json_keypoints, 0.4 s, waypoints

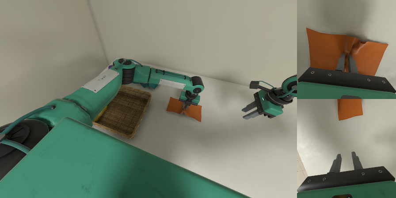R 544 -309 172, 1 14 -99, 100 1 1, 32. L 592 -49 14, 0 0 -100, 1 -100 0, 11. Base. Head 22 52. Camera 124 26 622, 57 23 -79, 38 -93 0
{"right": {"points": [543.1, -326.2, 290.4, 517.7, -309.5, 171.4, 569.9, -308.9, 171.8]}, "left": {"points": [592.1, -49.7, 133.5, 592.5, -65.1, 13.5, 592.1, -33.7, 13.6]}, "base": [0.0, 0.0, 0.000], "head": [0.385, 0.906]}

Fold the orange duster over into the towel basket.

{"right": {"points": [543.2, -326.2, 290.3, 517.9, -309.5, 171.3, 570.0, -308.9, 171.7]}, "left": {"points": [591.6, -49.0, 130.5, 591.7, -61.4, 10.5, 591.4, -36.1, 10.6]}, "base": [0.1, 0.0, 0.000]}
